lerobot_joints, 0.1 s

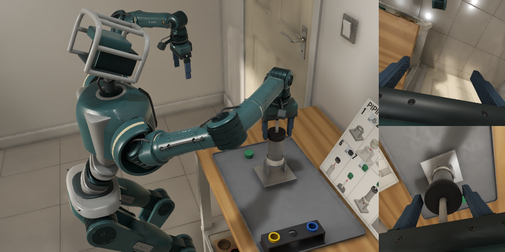R joints 130 45 -123 87 -63 90 138, 491 -288 971, -1 -1 -100, -97 25 0, 71. L joints 135 51 -105 113 -57 98 -119, 362 206 1024, 0 0 -100, 0 100 0, 110. Torso joints 257. Base. Camera -156 -1205 1805, 28 77 -58, 91 -40 -8
{"right_j1.pos": 130.4, "right_j2.pos": 45.5, "right_j3.pos": -123.3, "right_j4.pos": 87.3, "right_j5.pos": -63.0, "right_j6.pos": 89.9, "right_j7.pos": 138.3, "right_grip.pos": 65, "left_j1.pos": 134.9, "left_j2.pos": 50.6, "left_j3.pos": -105.0, "left_j4.pos": 112.8, "left_j5.pos": -56.5, "left_j6.pos": 98.1, "left_j7.pos": -119.1, "left_grip.pos": 100, "t1.pos": 257.5, "forward.pos": 0.0, "left.pos": 0.0, "turn_left.pos": 0.0}

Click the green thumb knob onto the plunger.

{"right_j1.pos": 131.9, "right_j2.pos": 44.7, "right_j3.pos": -122.9, "right_j4.pos": 86.0, "right_j5.pos": -61.9, "right_j6.pos": 91.8, "right_j7.pos": 131.3, "right_grip.pos": 65, "left_j1.pos": 134.8, "left_j2.pos": 50.7, "left_j3.pos": -105.1, "left_j4.pos": 113.0, "left_j5.pos": -56.6, "left_j6.pos": 98.0, "left_j7.pos": -119.1, "left_grip.pos": 100, "t1.pos": 258.4, "forward.pos": -0.1, "left.pos": 0.0, "turn_left.pos": 0.0}
